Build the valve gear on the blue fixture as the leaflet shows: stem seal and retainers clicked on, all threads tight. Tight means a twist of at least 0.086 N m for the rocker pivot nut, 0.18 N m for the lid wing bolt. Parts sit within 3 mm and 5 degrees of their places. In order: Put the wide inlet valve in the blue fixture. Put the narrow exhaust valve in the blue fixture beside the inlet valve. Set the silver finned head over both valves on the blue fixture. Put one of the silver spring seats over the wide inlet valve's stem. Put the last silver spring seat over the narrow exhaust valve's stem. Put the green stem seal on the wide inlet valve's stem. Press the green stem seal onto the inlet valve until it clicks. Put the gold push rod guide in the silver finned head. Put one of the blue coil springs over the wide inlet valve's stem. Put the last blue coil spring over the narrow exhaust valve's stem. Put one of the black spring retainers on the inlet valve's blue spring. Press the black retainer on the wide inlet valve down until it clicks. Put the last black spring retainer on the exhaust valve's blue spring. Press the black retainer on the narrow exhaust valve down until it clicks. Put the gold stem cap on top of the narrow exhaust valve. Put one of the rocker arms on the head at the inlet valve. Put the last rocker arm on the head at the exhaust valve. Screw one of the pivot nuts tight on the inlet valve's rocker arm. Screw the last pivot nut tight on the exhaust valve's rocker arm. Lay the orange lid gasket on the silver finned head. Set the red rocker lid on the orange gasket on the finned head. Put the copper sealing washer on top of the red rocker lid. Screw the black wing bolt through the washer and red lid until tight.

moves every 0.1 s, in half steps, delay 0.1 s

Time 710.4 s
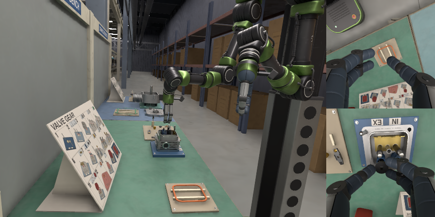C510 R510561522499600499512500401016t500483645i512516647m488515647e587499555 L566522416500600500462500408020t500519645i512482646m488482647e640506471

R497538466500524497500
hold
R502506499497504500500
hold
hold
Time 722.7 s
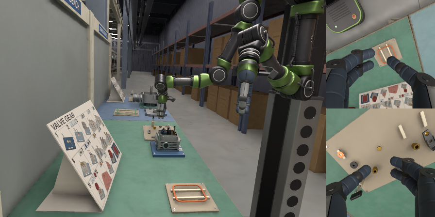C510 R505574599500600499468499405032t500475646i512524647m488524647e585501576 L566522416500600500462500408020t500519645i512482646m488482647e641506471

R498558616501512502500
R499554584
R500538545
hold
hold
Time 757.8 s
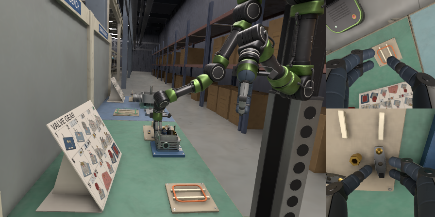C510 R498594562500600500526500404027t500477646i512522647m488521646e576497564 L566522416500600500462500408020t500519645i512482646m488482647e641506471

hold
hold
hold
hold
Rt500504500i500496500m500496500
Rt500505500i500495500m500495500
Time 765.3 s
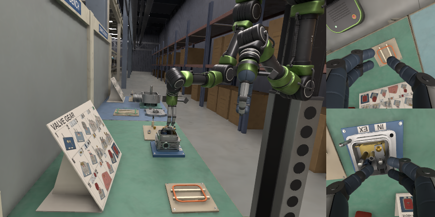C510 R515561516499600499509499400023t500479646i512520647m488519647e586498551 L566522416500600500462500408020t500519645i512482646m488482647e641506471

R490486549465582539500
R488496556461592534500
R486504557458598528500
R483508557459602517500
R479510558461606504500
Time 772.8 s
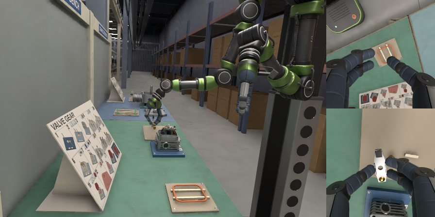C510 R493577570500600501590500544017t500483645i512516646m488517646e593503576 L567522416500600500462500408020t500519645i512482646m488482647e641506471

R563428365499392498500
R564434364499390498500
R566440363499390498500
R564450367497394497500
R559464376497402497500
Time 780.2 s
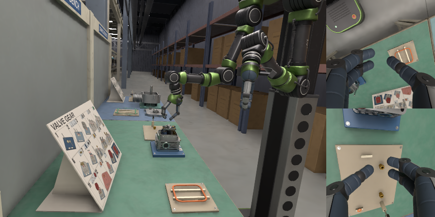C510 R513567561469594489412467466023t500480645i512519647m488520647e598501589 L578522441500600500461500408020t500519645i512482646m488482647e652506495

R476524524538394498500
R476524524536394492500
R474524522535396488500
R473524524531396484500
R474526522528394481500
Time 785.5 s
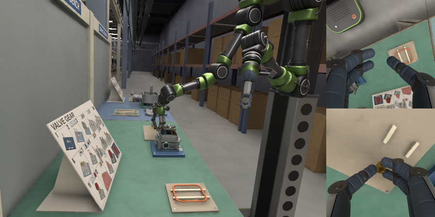C510 R500586573500600500571500429007t500485645i512509647m488509647e588496586 L578522441500600500461500408020t500519645i512482646m488482647e652506495

R531406399500440500500
R538406371500424500500m500497499
R542410357500416500500t500504499i500495499m500496499
R543420348500410500500
R543428346497408500500i500495498
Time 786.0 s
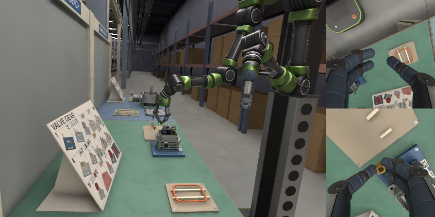C510 R505569553500600500593500464007t500485645i512509647m488509647e599500584 L578522441500600500462500408020t500519645i512482646m488482647e652506495

R543442346497408500500
R541458353497412500500
R535484379499426498500
R527508413499446498500
R516516451497470500500
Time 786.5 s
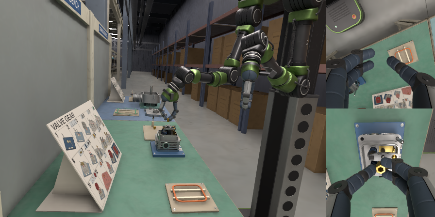C510 R514558522500600500597500525006t500485645i512509647m488509647e601500578 L578522441500600500461500408020t500519645i512482646m488482647e652506495

R508512479497486500500
hold
hold
hold
hold
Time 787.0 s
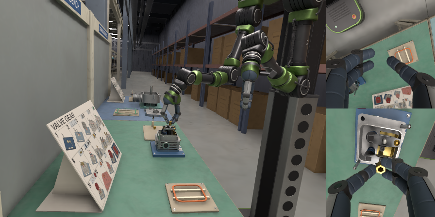C510 R516560516500600500592500539006t500485645i512509647m488509647e600499576 L578522441500600500461500408020t500519645i512482646m488482647e652506495

R501506502
R501514502
R501522502
R501522502
hold
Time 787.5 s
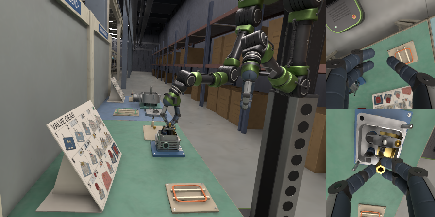C510 R516562516500600499592500538006t500485645i512509647m488509647e600499576 L578522441500600500462500408020t500519645i512482646m488482647e652506495

hold
Ri500497499m500498498
Rm500498499
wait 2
R503500503500542500500m500497499
R503500503500584500500t500505498i500496498m500496498
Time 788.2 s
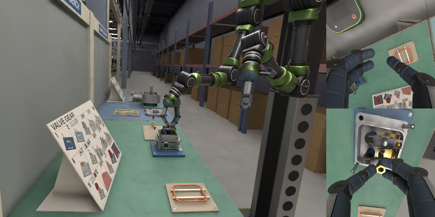C510 R516564516500600499592500538007t500485645i512509647m488509647e600499576 L578522441500600500461500408020t500519645i512482646m488482647e652506495

R503500500500622500500i500496499
R503500500501638502500
R500500500501644502500t500506498m500497499
R500500500501646502500
R501500502501646502500
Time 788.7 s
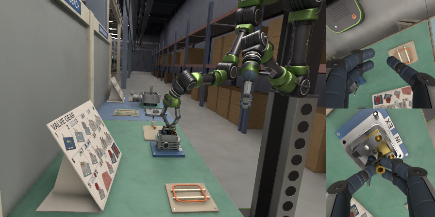C510 R516564516500600499589499455006t500485645i512508647m488508646e595495568 L578522441500600500461500408020t500519645i512482646m488482647e652506495

R501498502500646503500
R501498502495646504500
R501498502493648504500
R501498502490648504500
R503498503490646501500
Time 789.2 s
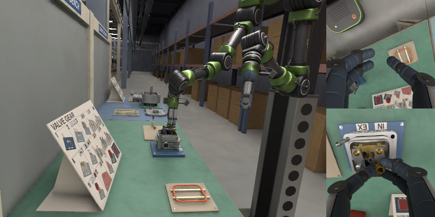C510 R516564516496600497507497400006t500485645i512508647m488508646e582482556 L578522441500600500461500408020t500519645i512482646m488482647e652506495

R503498503490646498500
R503498503490646495500
R503498503489646494500
R501498502489646491500
R501498502489646491500
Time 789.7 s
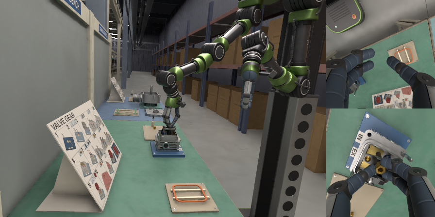C510 R516564516493600496418492443006t500485645i512508647m488508646e569470554 L578522440500600500462500408020t500519645i512482646m488482647e652506495

R501498502491648489500
R501498502495648488500
R501498502498648489500
R501498502498646489500
R501498502498646491500
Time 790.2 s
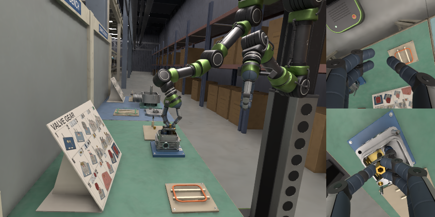C510 R516564516497600500409497542006t500485645i512508647m488508646e571479564 L578522440500600500462500408020t500519645i512482646m488482647e652506495

R501498502498646494500
R501498502497648497500
R503498503497648500500
R503498503497648503500
R503498503497644503500
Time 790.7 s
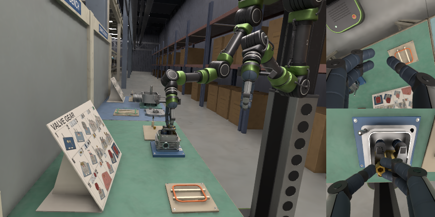C510 R516564516501600502489499599006t500485645i512508647m488508646e586493574 L578522440500600500462500408020t500519645i512482646m488482647e652506495

R501498502498638504500t500507498m500498500
R503498500495608504500
R502496499497566505500
hold
hold
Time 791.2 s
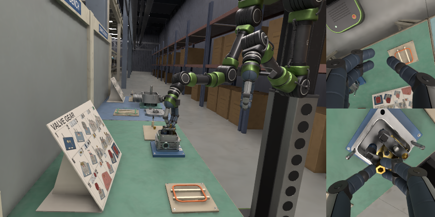C510 R516564516501600500562500578006t500485646i512508647m488509647e597499578 L578522441500600500461500408020t500519645i512482646m488482647e652506495

R501498502
R501498502500500500500m500498499
Rt500505498
hold
Rt500503499i500498499m500499500
Rt500501500i500499500
Rt500499500i500501500m500501500
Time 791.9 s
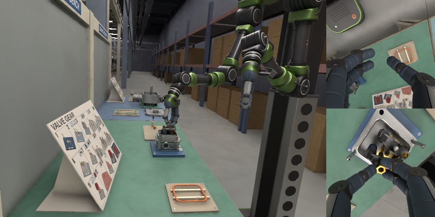C510 R516564516500600500563500577007t500485646i512509648m488510647e598499578 L578522441500600500461500408020t500519645i512482646m488482647e652506495

Rt500498500i500502500m500502500
Rt500496500i500504500m500504500
Rt500495500i500505500m500506500
Rt500497500i500508499m500508499
Rt500500499m500505499
Rt500502500i500503500m500502500
hold
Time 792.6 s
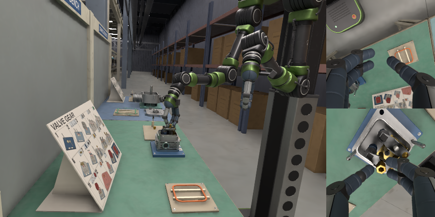C510 R516564515500600500563500577020t500481645i512518647m488518646e598499578 L578522441500600500462500408020t500519645i512482646m488482647e652506495

R501498502500492500500i500499500
R503496500500454500500
R502492499500412500500
R502492499500378500500
R500494500499364498500
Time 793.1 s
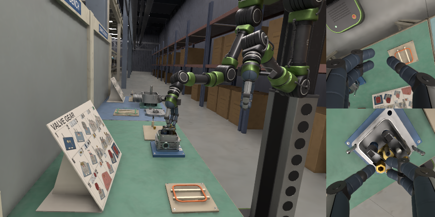C510 R516564515500600501539499592018t500482646i512517647m488517647e596498578 L578522441500600500461500408020t500519645i512482646m488482647e652506495

R502496499499358498500
R500496500499356498500
R503496500499356498500
R504496502499358498500
R505496503498358501500
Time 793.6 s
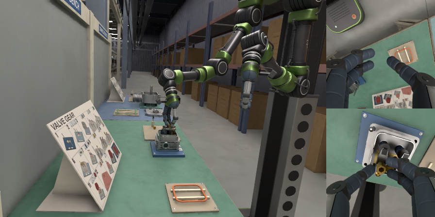C510 R516563515499600501444499583018t500482646i512517647m488517647e581490572 L578522441500600500461500408020t500519645i512482646m488482647e652506495

R505496503497358505500
R505496506498356507500
R507496505499356508500
R504494505504356507500
R505496503507358508500
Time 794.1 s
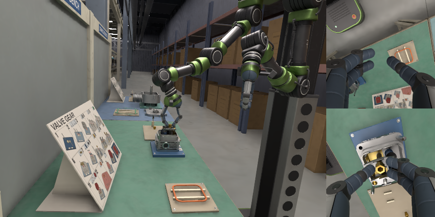C510 R516563516495600496400495496018t500482646i512517647m488517647e569476562 L578522441500600500461500408020t500519645i512482646m488482647e652506495

R503496503508358506500
R504496505508358506500
R501496504510356505500
R502498506511356501500
R500496503513358499500
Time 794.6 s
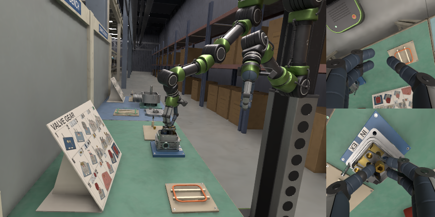C510 R516563516495600495451493413018t500482646i512517647m488517647e571472554 L578522440500600500462500408020t500519645i512482646m488482647e652506495

R498496501511358498500
R498498501509358498500
R501500502507356499500
R501498504503356500500
R503498503501356502500
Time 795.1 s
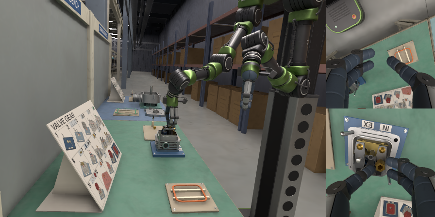C510 R515563515501600499548499412018t500482646i512517647m488517647e583483557 L578522440500600500461500408020t500519645i512482646m488482647e652506495

R503502503500358503500
R501506502500364503500
R498506501498402504500
R498502501498446504500
hold
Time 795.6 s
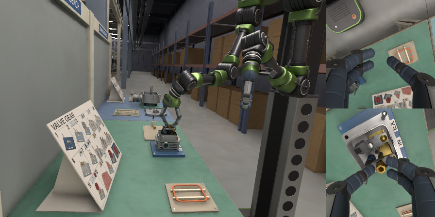C510 R515564516500600501598500483018t500482646i512517647m488517647e596495569 L578522441500600500461500408020t500519645i512482646m488482647e652506495

hold
hold
hold
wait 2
R504498502
hold
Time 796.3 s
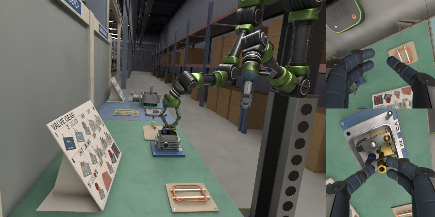C510 R515564516499600500599501487018t500482646i512517647m488517647e597496571 L578522441500600500461500408020t500519645i512482646m488482647e652506495

hold
hold
Rt500505500i500495500m500495500
Rt500506500m500494500
Rt500506500i500495500m500494500
Rt500501500i500494500m500494500
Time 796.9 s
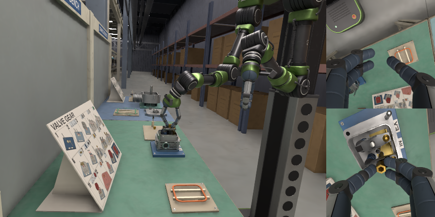C510 R515564515499600500599501486011t500485646i512514647m488513647e597497571 L578522441500600500461500408020t500519645i512482646m488482647e652506495

Rt500500499i500499500m500494500
Rm500494499
Rt500506498i500497499m500498499
Rt500510497i500494498m500497498
R500498503500506500500
R503498503499544498500
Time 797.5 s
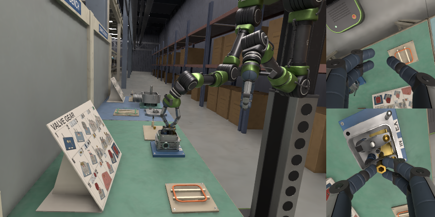C510 R515564515499600500599501486006t500487646i512511647m488509647e597497571 L578522440500600500461500408020t500519645i512482646m488482647e652506495

R503498503499588498500m500496498
R504498502500624500500
R504498502500638500500t500508497i500494498m500495498
R504498502500642503500t500509496i500494497
R505498503497644503500t500510496i500493497m500494497
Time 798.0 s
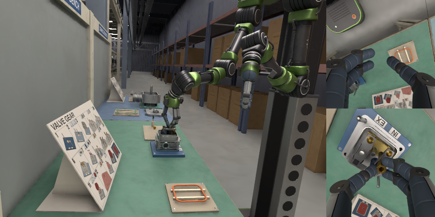C510 R515564516500600499569499428006t500487646i512511647m488509647e590491563 L578522441500600500461500408020t500519645i512482646m488482647e652506495

R505498503495644504500
R505498503493644504500m500495498
R505496503491644502500
R505496503490644501500
R506496500490644498500
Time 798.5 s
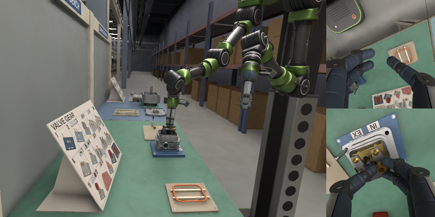C510 R516564516495600496475495403005t500487646i512510646m488509646e577477554 L578522441500600500461500408020t500519645i512482646m488482647e652506495

R506498500490644495500
R504498499489644494500
R503498500491644492500
R503496500492644491500
R502496499494644490500
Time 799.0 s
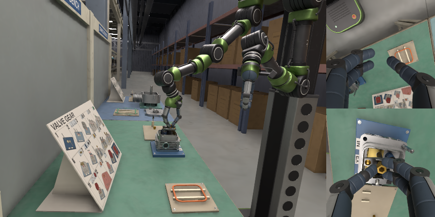C510 R516564516493600497405493470005t500487645i512510646m488509646e568472557 L578522441500600500461500408020t500519645i512482646m488482647e652506495

R500496500496644490500
R499498498498644489500
R500498500499644490500
R500498500499644493500
R500498500497644497500
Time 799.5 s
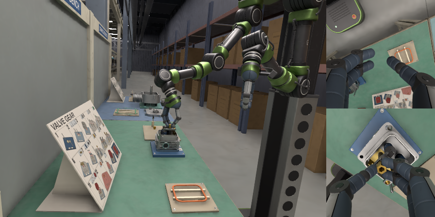C510 R516564515499600501424499565005t500487645i512511646m488509646e574483567 L578522440500600500462500408020t500519645i512482646m488482647e652506495

R501498502497644500500
R500496503497644503500
R500496503497644503500
R500496503497640503500
R500496503497634503500
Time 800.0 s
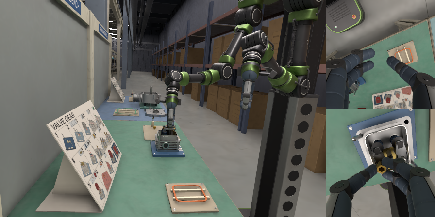C510 R516564515501600501515498599005t500487646i512510646m488509646e590495576 L578522440500600500462500408020t500519645i512482646m488482647e652506495

R501496502497600503500
hold
R501496502498522504500
Rt500509497i500494498
Rt500508497i500495498
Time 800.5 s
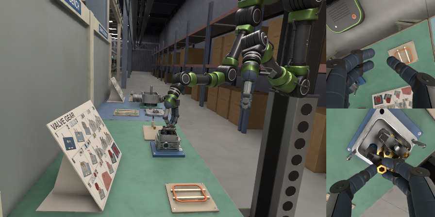C510 R516564515501600500563500577005t500487645i512510646m488509646e598499578 L578522441500600500461500408020t500519645i512482646m488482647e652506495

Rt500507498m500496498
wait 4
Rt500504499i500497499m500497499
Rt500501500i500499500m500499500
R501496502t500499500i500501500m500501500
Rt500497500i500502500m500503500
Rt500496499i500504499m500504499
Rt500495499i500505499m500506499
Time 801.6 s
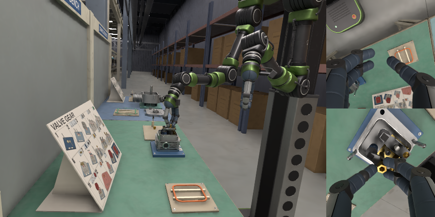C510 R516564515500600500563500577010t500485646i512513647m488512647e598499578 L578522441500600500461500408020t500519645i512482646m488482647e652506495

Ri500505500m500506500
Rt500499500i500503500m500504500
R503498503500486500500i500501500
R503494503502448499500
R504492505502408499500i500499500
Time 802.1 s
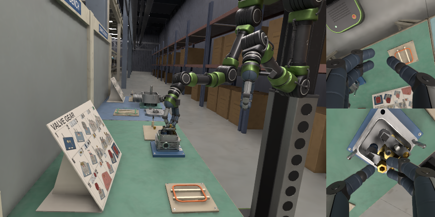C510 R516564515500600500561500580019t500482646i512518647m488517646e598499578 L578522441500600500461500408020t500519645i512482646m488482647e652506495

R504492502500378500500
R503494500497364500500m500499500
R502496499497358500500
R500496500497358497500
R503496500499358498500
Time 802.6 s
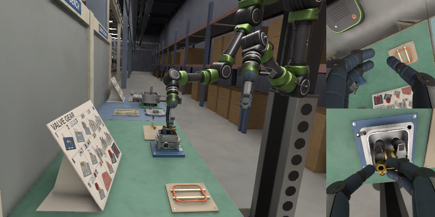C510 R516563516499600501479499598018t500482646i512517646m488517646e588494576 L578522441500600500462500408020t500519645i512482646m488482647e652506495

R503496503499358498500
R505496503498356501500
R505496503498356504500
R507496505499356508500
R507496505501358510500
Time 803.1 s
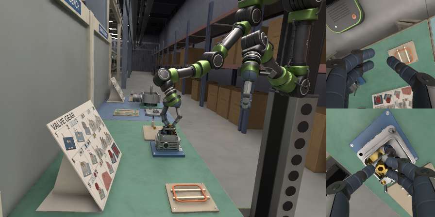C510 R516563516497600498406498534018t500482646i512517646m488517646e572481566 L578522441500600500461500408020t500519645i512482646m488482647e652506495

R505496506502358509500
R504496505505358506500
R503496503508356506500
R503496503510356505500
R503496503511356504500
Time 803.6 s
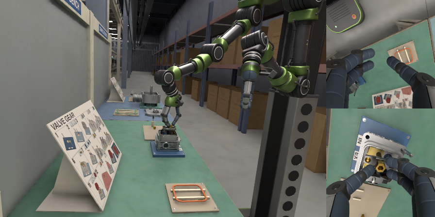C510 R516563516495600495422493438018t500482646i512517646m488517646e568471556 L578522440500600500462500408020t500519645i512482646m488482647e652506495

R501496504510358502500
R500498503510358499500
R500498503511358498500
R498498501510356499500
R500498503507356499500
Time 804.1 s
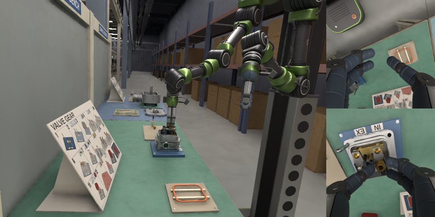C510 R516563516499600498511498401018t500482646i512517646m488517646e578478554 L578522440500600500462500408020t500519645i512482646m488482647e652506495

R500500503503356500500
R501500502501356502500
R501502502500356503500
R501504502498368504500
R500504503498406504500
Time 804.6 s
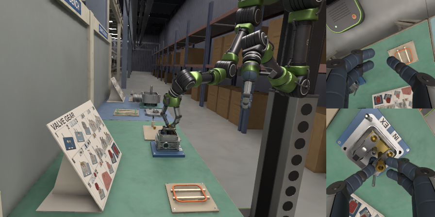C510 R516563516501600501590499457018t500482646i512517646m488517646e592492565 L578522441500600500461500408020t500519645i512482646m488482647e652506495

hold
hold
hold
hold
hold
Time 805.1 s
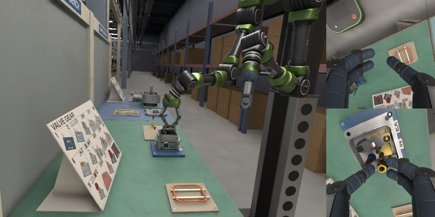C510 R515564516500600500599500487018t500482646i512517646m488517646e597496571 L578522440500600500462500408020t500519645i512482646m488482647e652506495

hold
hold
R503500503
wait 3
Rt500505500i500495500m500496500
hold
Rt500506500i500495500m500496500
